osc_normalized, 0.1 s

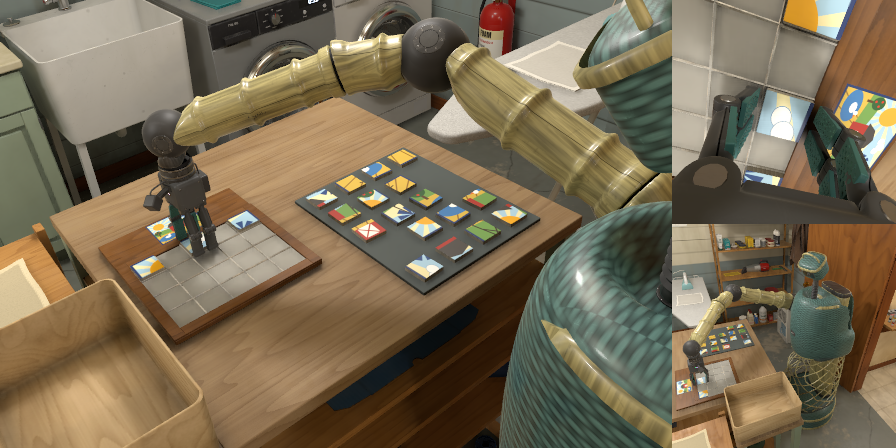R 883 137 34, -1 0 -100, 100 -4 -1, 62. Base. Camera -112 534 794, 64 -48 -59, -65 -76 -8

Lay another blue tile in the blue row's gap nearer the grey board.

[-0.014, -0.007, 0.023, -0.005, -0.010, 0.013, -0.10, 0.000, 0.000, 0.000]
